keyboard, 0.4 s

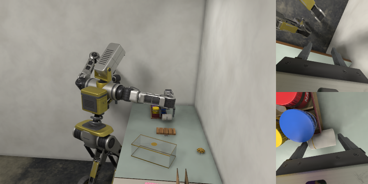R 265 894 1818, 1 100 0, 100 -1 1, 102. L -174 805 1911, 0 100 0, 0 0 100, 65. Base. Camera 938, 1 35 94, 100 -2 0

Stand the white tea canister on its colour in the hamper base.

R> f13
